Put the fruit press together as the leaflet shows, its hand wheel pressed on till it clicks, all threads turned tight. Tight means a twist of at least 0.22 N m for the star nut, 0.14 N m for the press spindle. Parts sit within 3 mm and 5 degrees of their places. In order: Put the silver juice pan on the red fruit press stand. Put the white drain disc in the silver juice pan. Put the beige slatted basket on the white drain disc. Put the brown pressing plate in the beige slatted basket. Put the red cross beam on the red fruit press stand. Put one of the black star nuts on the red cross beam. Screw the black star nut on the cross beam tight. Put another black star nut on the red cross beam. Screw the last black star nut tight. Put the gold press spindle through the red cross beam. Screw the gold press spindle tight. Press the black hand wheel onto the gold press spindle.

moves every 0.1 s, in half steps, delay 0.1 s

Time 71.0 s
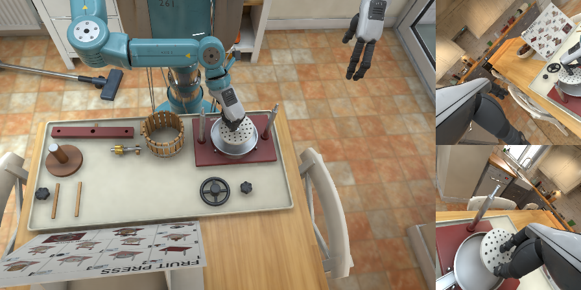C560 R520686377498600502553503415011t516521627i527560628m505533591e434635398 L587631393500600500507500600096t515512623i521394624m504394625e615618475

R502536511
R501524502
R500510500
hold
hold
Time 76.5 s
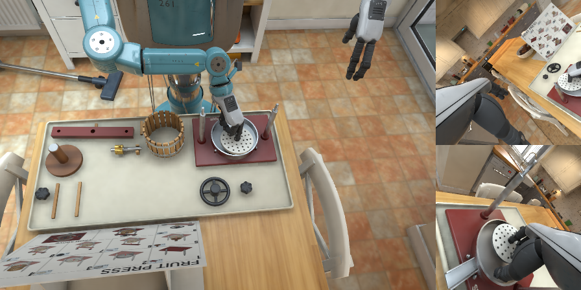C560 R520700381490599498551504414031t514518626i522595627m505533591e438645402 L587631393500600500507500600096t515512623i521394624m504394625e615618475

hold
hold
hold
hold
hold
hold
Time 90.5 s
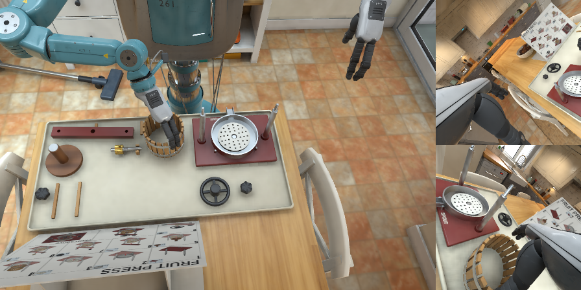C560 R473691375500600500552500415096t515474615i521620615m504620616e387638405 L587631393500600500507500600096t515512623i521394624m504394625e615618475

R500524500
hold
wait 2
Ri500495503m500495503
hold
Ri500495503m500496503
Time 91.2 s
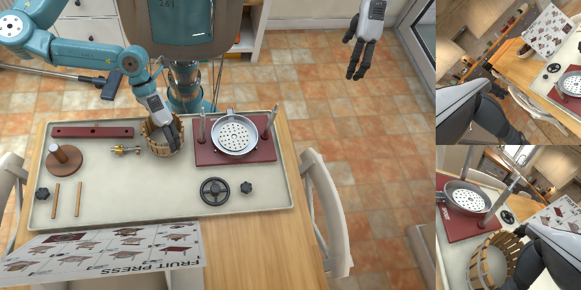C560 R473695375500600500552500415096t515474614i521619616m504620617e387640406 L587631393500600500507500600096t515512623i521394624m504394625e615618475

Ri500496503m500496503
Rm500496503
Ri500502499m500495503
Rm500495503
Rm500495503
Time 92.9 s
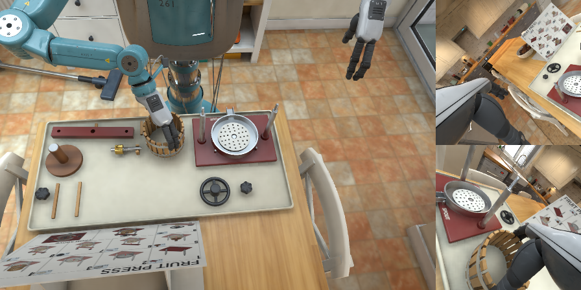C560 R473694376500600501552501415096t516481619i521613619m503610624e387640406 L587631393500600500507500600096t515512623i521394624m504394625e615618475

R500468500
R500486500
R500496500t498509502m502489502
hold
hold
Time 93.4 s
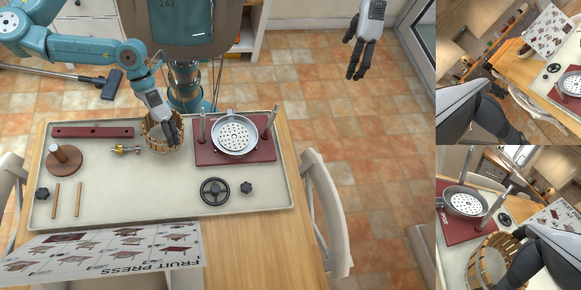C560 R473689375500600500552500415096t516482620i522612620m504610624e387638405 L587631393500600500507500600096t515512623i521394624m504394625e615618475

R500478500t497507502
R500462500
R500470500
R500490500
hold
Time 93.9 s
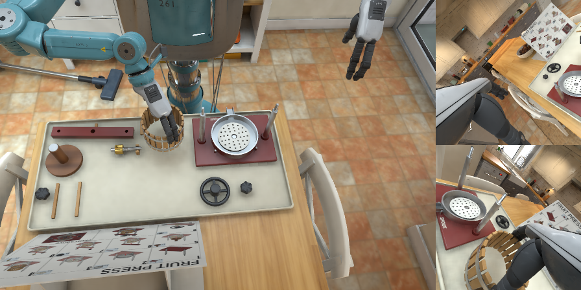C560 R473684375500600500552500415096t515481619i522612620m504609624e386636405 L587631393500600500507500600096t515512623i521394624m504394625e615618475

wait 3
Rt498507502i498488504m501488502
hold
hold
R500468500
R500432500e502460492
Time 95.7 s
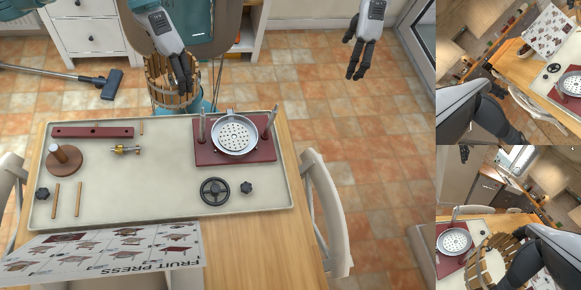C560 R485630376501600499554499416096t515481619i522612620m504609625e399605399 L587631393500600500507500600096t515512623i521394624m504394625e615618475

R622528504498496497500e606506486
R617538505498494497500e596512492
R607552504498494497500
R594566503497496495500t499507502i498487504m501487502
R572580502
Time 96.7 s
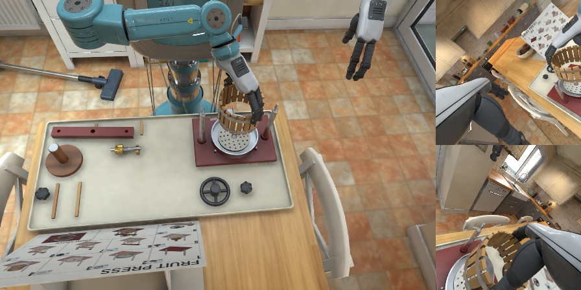C560 R525662377504600497558495419096t516481619i521612621m504609625e435618396 L587631393500600500507500600096t515512623i521394624m504394625e615618475

R500582500e497544502
R499568498
R499540498
hold
Rt497507501i499487504m502488501
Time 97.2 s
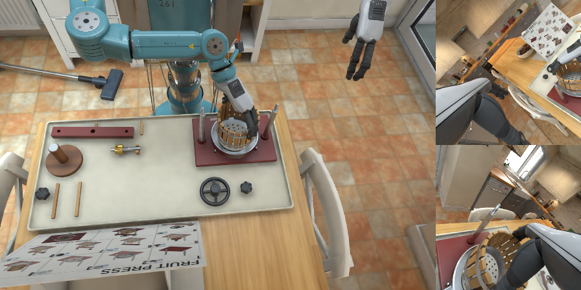C560 R526679377505600497558495419096t516481619i521612621m504609625e435628397 L587631393500600500507500600096t515512623i521394624m504394625e615618475

hold
hold
hold
hold
R499512503499500503500
R499526506497500507500
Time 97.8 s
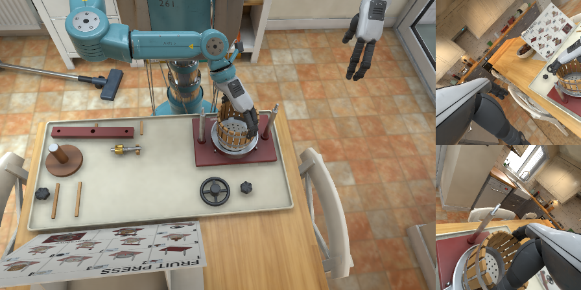C560 R525679377504600497558495419096t516481619i521611621m504608625e435629397 L587631393500600500507500600096t515512623i521394624m504394625e615618475

R501534504
R501532502
R500530500
R499524498
R500514500
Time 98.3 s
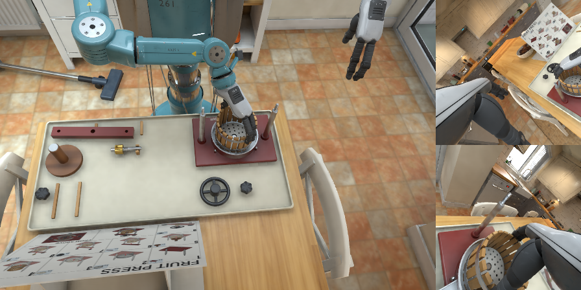C560 R525687378501600496558496419096t516481619i521611621m504608625e437632398 L587631393500600500507500600096t515512623i521394624m504394625e615618475

hold
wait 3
R499498498
R501498497
R501498497
hold
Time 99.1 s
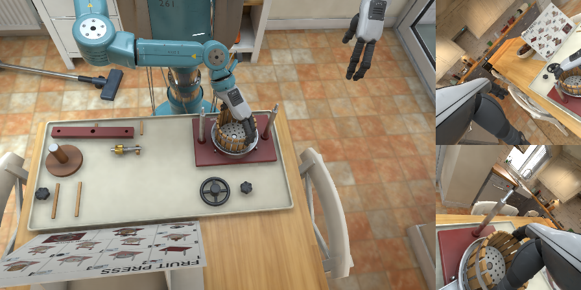C560 R525689378502600496558496419096t516481619i521611621m504608625e437634398 L587631393500600500507500600096t515512623i521394624m504394625e615618475

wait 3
R500500500t497504502i499494502m500494501
Rt501500500i500500501m500500501
R500500500t500499499i500501499m500501499
Rt498499499i500501499m500501499
Rt499498499i500501499m500502498
R500494500t500497499i500502498m500503498
R500468500t500494496i500507495m500510493e499476496
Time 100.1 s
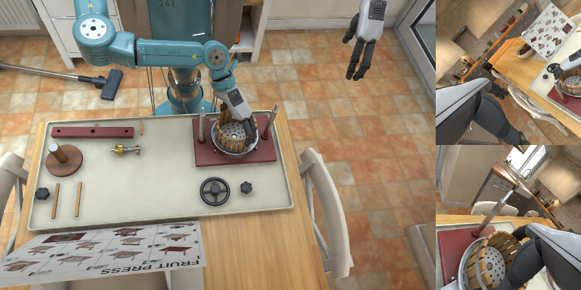C560 R525689378502600496558495419096t515478618i522613620m504611624e437634398 L587631393500600500507500600096t515512623i521394624m504394625e615618475

R500440500t498494496i500506496e495462493
R500424500t497497498e495456493
R498428501t501501500e497460495
R500454500
hold
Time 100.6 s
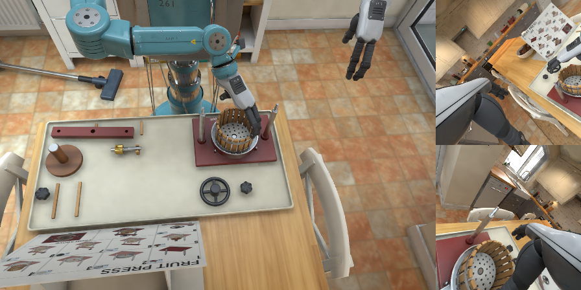C560 R525674378502600496558495419096t513473614i522620615m504620617e436625397 L587631393500600500507500600096t515512623i521394624m504394625e615618475

hold
R500500500
hold
R500484500t500504503i499495504m500494504
R500458500t500511507i499490507m500488507
R489428498t500511507i500488508m500487508
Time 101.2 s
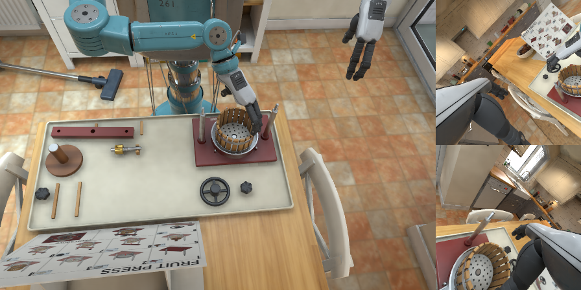C560 R525671377502600496558496419096t515474615i521619616m504619618e436624397 L587631393500600500507500600096t515512623i521394624m504394625e615618475

R467406494t500509505i500486507m500487505
R436412488500498500500i500485504m500488502e437452492
R404444483t500508503i500487502m500488500e408468493
R383480478503496501500t500512502i500490500m500488500e387494497
R375510476t500511502i500490500m500488500e378514506
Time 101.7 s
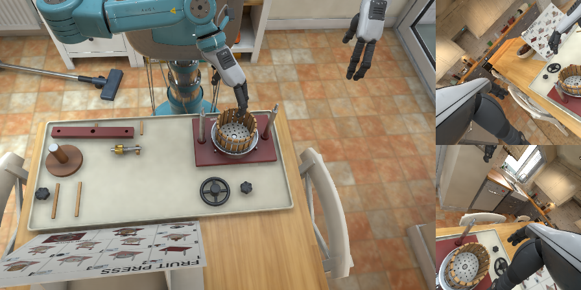C560 R513652375502600495559495420096t515487623i521597626m504599625e424614395 L587631393500600500507500600096t515512623i521394624m504394625e615618475

R375524476503498501500t500508500i500488500m500488500e378522516
R374528479501498502500t500509500i500488500m500488500e380524526
R376528478502496503500t500511500i500489500m500489500e382520537
R375526476t500512500i500495500m500495500e389516547
R376528478503498501500t500511500i500496500m500496500e393516556
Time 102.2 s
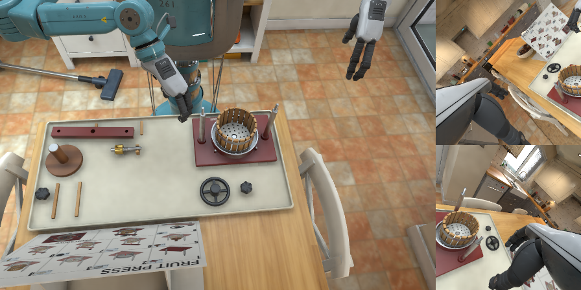C560 R481657369502600497562496421062t515504625i521580626m504580625e392618400 L587631393500600500507500600096t515512623i521394624m504394625e615618475

R376528478503498501500t500499500m500499500
R376528478t500503500i500495500m500497500
R375526476501498502500t500501500i500499500m500499500
R376526478501496502500t500505500i500501500
R375526476t500501500i500501500
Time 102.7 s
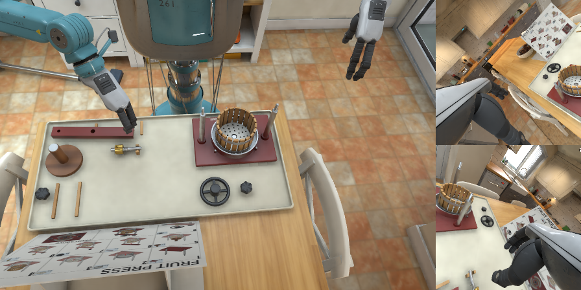C560 R448664363501600498563498422049t515512625i521575626m504576625e367623416 L587631393500600500507500600096t515512623i521394624m504394625e615618475

R376526478503498501500t500508499i500496499m500498499
R376528478503498501500t500503500i500501500m500501500
R382530479501496502500
R389534479e479498536
R408538483501498502500i500501500
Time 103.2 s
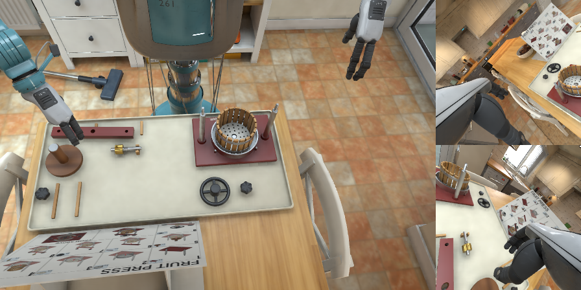C560 R416671358501600500565499424044t515517624i521576625m504576625e355624432 L587631393500600500507500600096t515512623i521394624m504394625e615618475

R436544488
R465540495
R486520497
hold
hold
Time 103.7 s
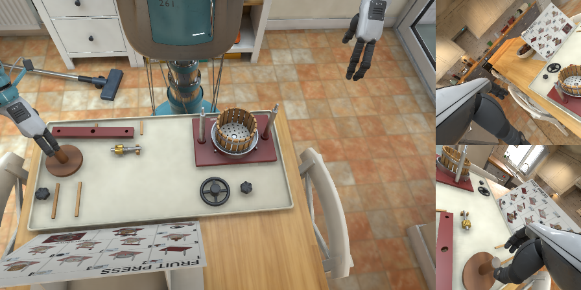C560 R401680355500600500566500425045t515517625i521577625m504577625e353625436 L587631393500600500507500600096t515512623i521394624m504394625e615618475

hold
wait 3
R503516501t500505500i500495500m500495500
R503532501
R500538500t500505500i500495500m500495500
R500536500t500507499i500496500m500498500
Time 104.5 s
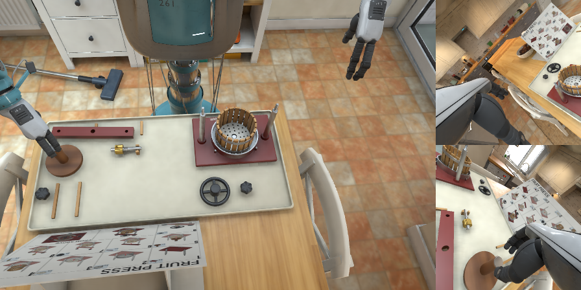C560 R401683355500600500566500425039t515520625i521573625m504573625e353626436 L587631393500600500507500600096t515512623i521394624m504394625e615618475

R500536500t500501500i500499500
R500534500
R500520500
hold
R500500500
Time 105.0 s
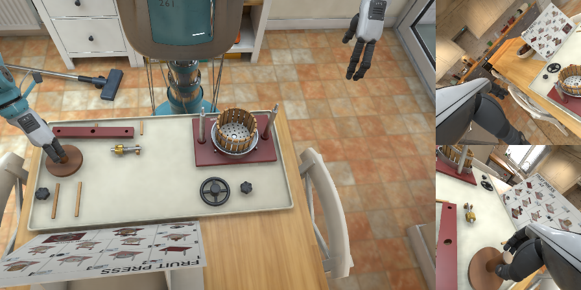C560 R401691355500600500566500425034t515523625i521571625m504572625e354628435 L587631393500600500507500600096t515512623i521394624m504394625e615618475

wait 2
Rt500505500i500495500m500495500
hold
Rt500505500i500495500m500495500
Rt500500499i500495500m500495500
Rt500499500i500494500m500495500
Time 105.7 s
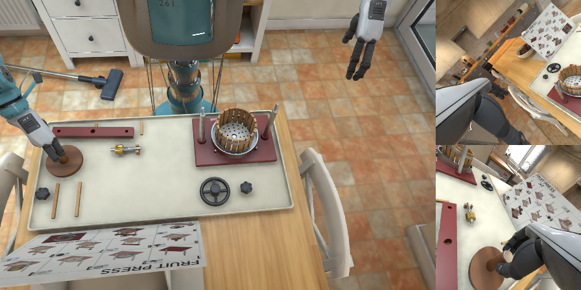C560 R401691355500600500566500425025t515526625i521566626m504566625e354628435 L587631393500600500507500600096t515512623i521394624m504394625e615618475

Ri500499500m500495500
Rm500495500
Rt500506499i500495499m500499500
Rt501516496i500489497m500497498
Rt501517496i500488497m500496498
Rt501518495i499488496m500495497
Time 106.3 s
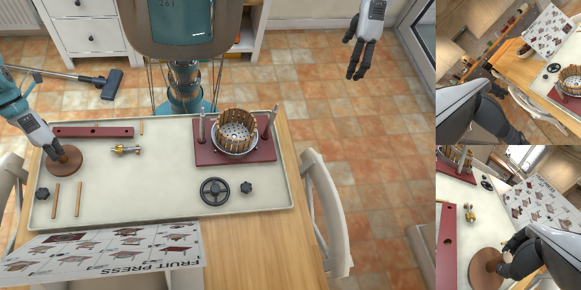C560 R401691355500600500566500425022t515525625i521562626m504562626e354628435 L587631393500600500507500600096t515512623i521394624m504394625e615618475

Rt502519495i499488496m500494498
hold
R500500500m501494498
hold
R500496500
R500472500
R500440500
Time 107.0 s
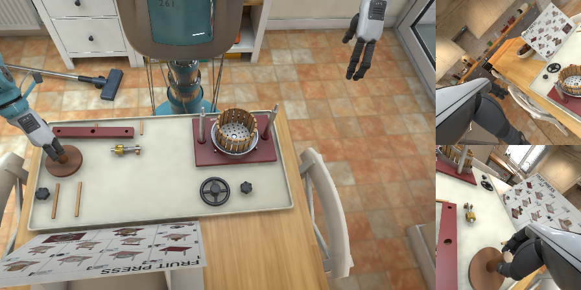C560 R401691355500600500566500425020t515527624i522562625m504562625e354628435 L587631393500600500507500600096t515512623i521394624m504394625e615618475

R503404501t502519494i499488496m500493497
R506380501
R529376504500498500500t503522493i498486495e502466492
R558388511t503524492i498484494m501491496e510468479
R592412517t503525492e518476466
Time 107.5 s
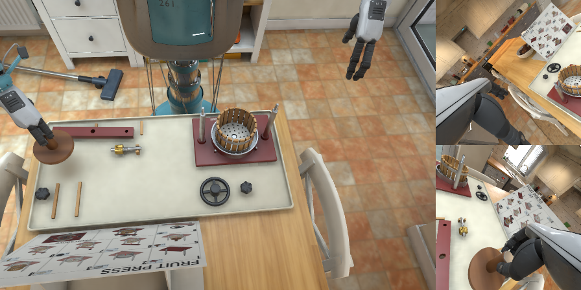C560 R404667355500600500566500425020t515527624i522561625m504562625e353622436 L587631393500600500507500600096t515512623i521394624m504394625e615618475

R611438521500498500500i499483494e527482455
R624458522e538488442
R630466523500498500500e546486437
R631472525500496500500e554484434
R631472525e563480433
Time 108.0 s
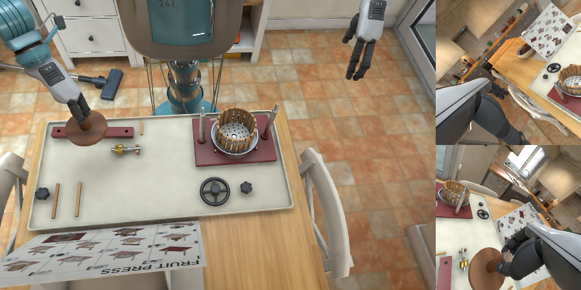C560 R432651361500600500567500426019t516528624i522560625m504562625e361617423 L587631393500600500507500600096t515512623i521394624m504394625e615618475

R630472523e575476432
R630472523501498497500
R631472525501496497500
R631472525
R630472523500498500500e605470452
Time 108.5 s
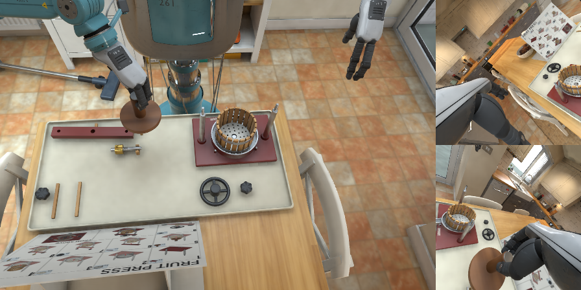C560 R466644367500600500569500428019t516528624i522560625m504562625e381612406 L587631393500600500507500600096t515512623i521394624m504394625e615618475

R630472523e612462462
R629472526499498498500
R629474526499496498500
R628482524
R622496523
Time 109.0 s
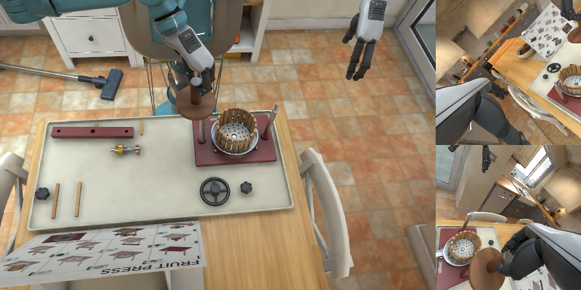C560 R500637374500600501571500429019t516528624i522560625m504562625e411604397 L587631393500600500507500600096t515512623i521394624m504394625e615618475

R604528518497498499500
R582560514e573518504
R552584508499498498500
R525592505
R507588500
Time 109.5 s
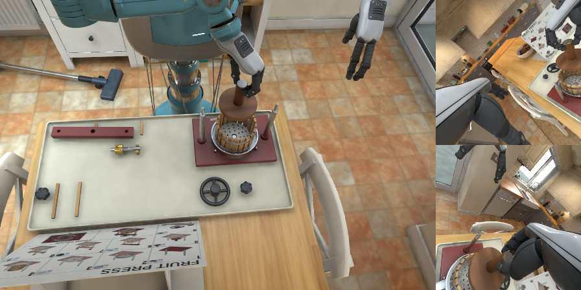C560 R525646378500600500572500430019t516528624i522560625m504562625e434606397 L587631393500600500507500600096t515512623i521394624m504394625e615618475

R500572500
R499542498
hold
hold
R498500501
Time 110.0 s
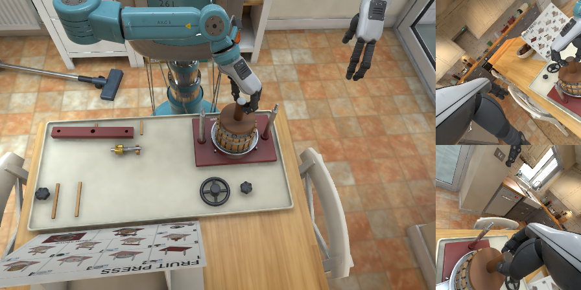C560 R526661378501600500572499431019t516528624i522560625m504562625e434615396 L587631393500600500507500600096t515512623i521394624m504394625e615618475

hold
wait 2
R500514500
R500528500
R500534500
R502530499
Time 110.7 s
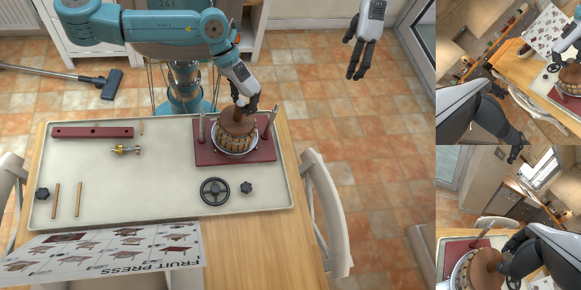C560 R526664378500600500572500431019t516528624i522560625m504562625e434617396 L587631393500600500507500600096t515512623i521394624m504394625e615618475

R500520500
hold
hold
hold
hold
R500522500e500504500
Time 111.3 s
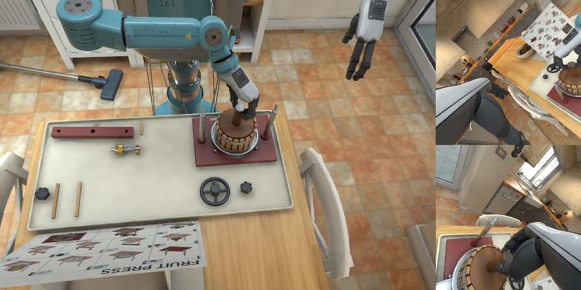C560 R526668378501600500572500431019t516528624i522560625m504562625e434619396 L587631393500600500507500600096t515512623i521394624m504394625e615618475

R500544500
R500558500
R500560500
R500550500
R500536500
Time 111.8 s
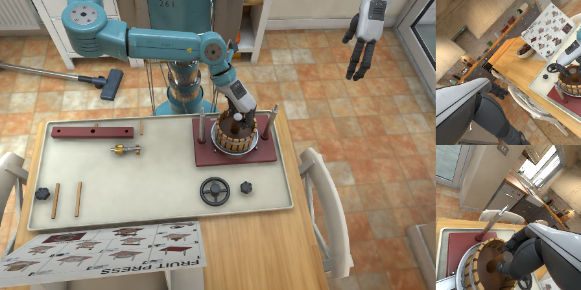C560 R526681378500600500572500431019t516528624i522560625m504562625e435624396 L587631393500600500507500600096t515512623i521394624m504394625e615618475

R500520500
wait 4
Rt501513497i499492498m500495498
Rt500499500i500499500m500499500
Ri500501500m500501500
R500502500t500499500i500502500m500502500
Rt500499500i500502500m500502500
R500498500t500498500i500503500m500503500
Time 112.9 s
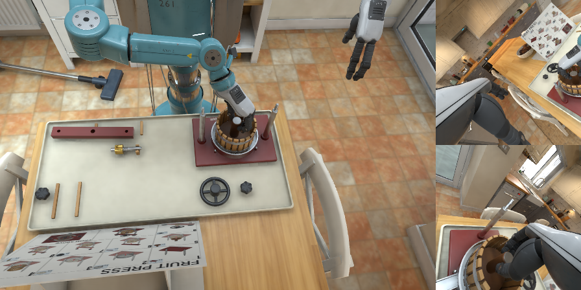C560 R526684378501600500572499431023t516525625i522562626m504564626e435628397 L587631393500600500507500600096t515512623i521394624m504394625e615618475

R500476500t500492500i500510500m500508500
R500446500t500489500i499514500m500512500
R500416500t499493500e498448497
R500394500t499498500e499434498
R497380499e498430501
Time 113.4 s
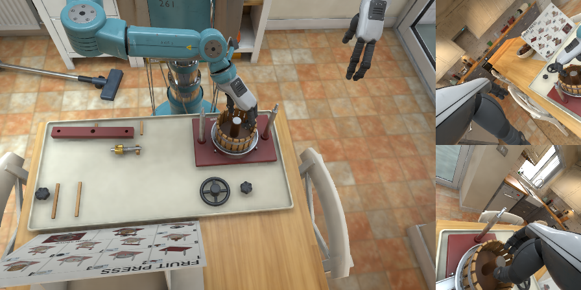C560 R526675378501600500572499431044t516516625i521575626m504575626e434622396 L587631393500600500507500600096t515512623i521394624m504394625e615618475

R490380500500502500500
R460398498500508500500
R426428497500516500500
R397474495500522500500
R385516494501524502500e402500499
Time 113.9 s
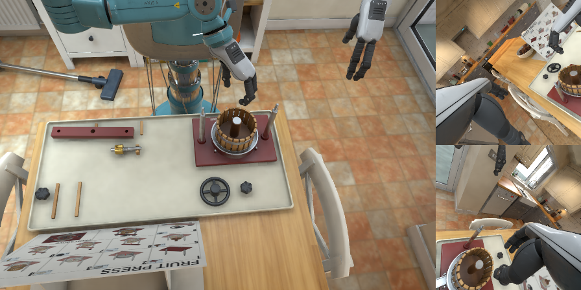C560 R518648378501600499568499427046t515517625i521577626m504577626e427607396 L587631393500600500507500600096t515512623i521394624m504394625e615618475

R382542494501524502500e399514504
R385552494501524502500e400522510
R385554494501524502500e398528517
R383554495501524502500e405530524
R384552497501524502500e405532531
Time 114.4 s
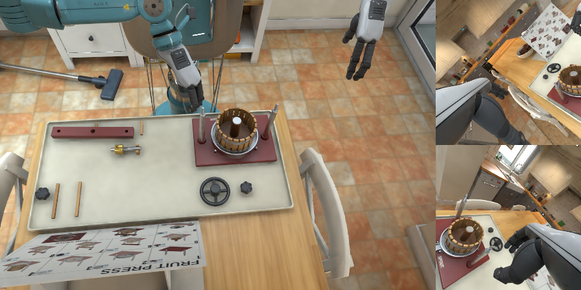C560 R488656376501600499551499414046t515517625i521577626m504577626e401611398 L587631393500600500507500600096t515512623i521394624m504394625e615618475

R386552496501522502500e406526540
R386552496501522502500
R386552496501524502500
R385552494501524502500
R386550493501524502500
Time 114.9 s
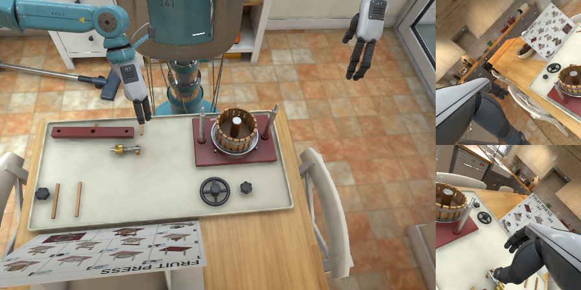C560 R458670375500600499531499405046t515517625i521577626m504577626e377619409 L587631393500600500507500600096t515512623i521394624m504394625e615618475

R387550495500522500500
R390552495500522500500e438512572
R396554496501522502500
R407554495501520502500
R433556497500514500500
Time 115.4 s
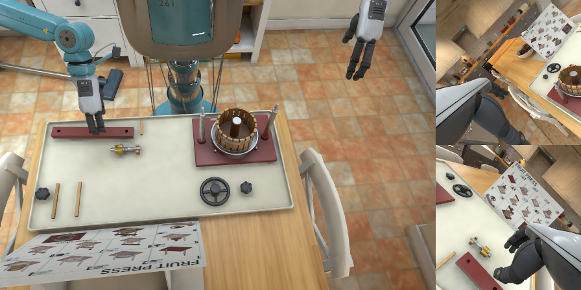C560 R429683374500600500511500401046t515517625i521577626m504577626e359624427 L587631393500600500507500600096t515512623i521394624m504394625e615618475

R458552499500508500500
R480532499
R494512499
hold
hold
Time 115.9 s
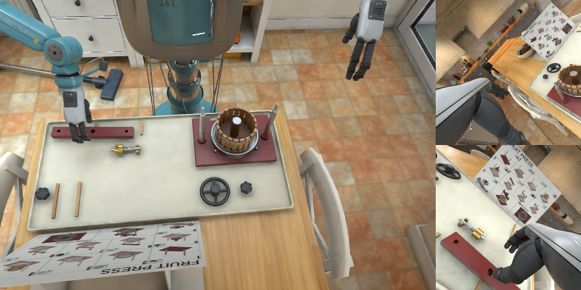C560 R418693373500600500504500400046t515517625i521577626m504577626e355626433 L587631393500600500507500600096t515512623i521394624m504394625e615618475

hold
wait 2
R501512519500502500500t500503500i500498500m500499500
R501526533t501510499i500494499m500497499
R499538527t500503500i500497500m500497500
R498542511t500506499i500495499m500497499
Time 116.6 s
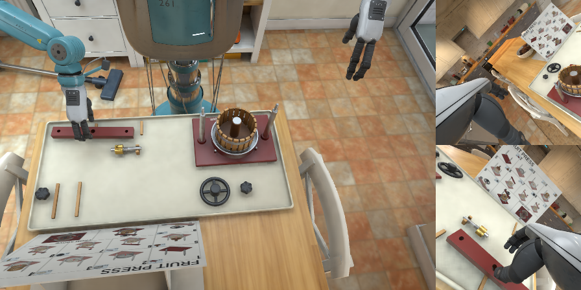C560 R419696377500600500504500400041t515520625i521575626m504576625e355628434 L587631393500600500507500600096t515512623i521394624m504394625e615618475

R501544502t500497500i500501500m500499500
R500540500t500498500i500501500m500499500
R500526500
hold
hold
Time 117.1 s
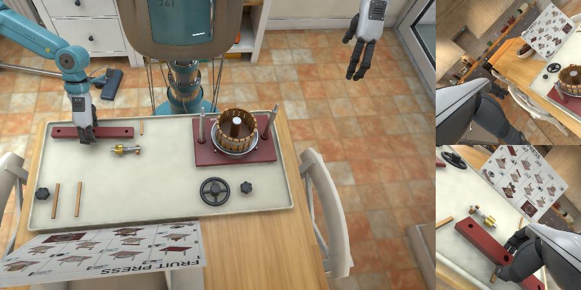C560 R419706378500600500504500400038t515521624i521573625m504573625e356631433 L587631393500600500507500600096t515512623i521394624m504394625e615618475

hold
Rt500505500i500495500m500495500
hold
Ri500495500m500495500
Rt500499500i500495500m500495500
Rt499500500i500499500m500499500
Rt501519495i499489497m500495498
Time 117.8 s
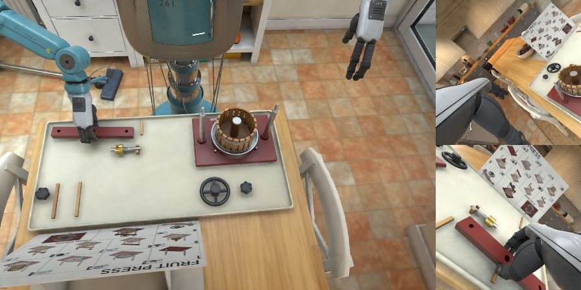C560 R419706378500600500504500400030t515523625i521568626m504568626e356631433 L587631393500600500507500600096t515512623i521394624m504394625e615618475

Rt504537486i499479492m500490496
Rt506548476i499470487m501484493
Rt506546477
Ri499469487m501483493
Ri500469486
Rt506545476
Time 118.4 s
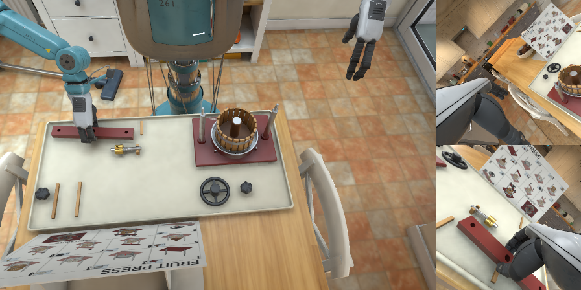C560 R419706378500600500504500400025t516527624i520567625m505567625e356632433 L587631393500600500507500600096t515512623i521394624m504394625e615618475

hold
R500496500
R500472500e496482501
R502440499
R502402499
